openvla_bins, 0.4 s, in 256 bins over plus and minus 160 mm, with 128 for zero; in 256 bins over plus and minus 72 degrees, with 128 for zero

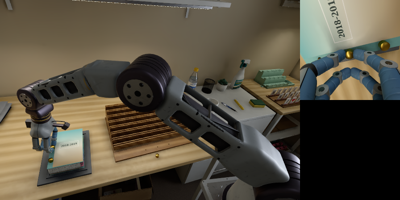R -410 183 679, -21 80 56, 9 59 -80, 10, tips 18 -14 146, 18 13 146, -18 6 146, -18 -4 146. Base. Camera 1458, 10 -81 -58

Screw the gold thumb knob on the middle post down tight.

132 123 136 120 198 179 0 128 128 128 128 128 128 128 128 128 128 128 128 128 128 128
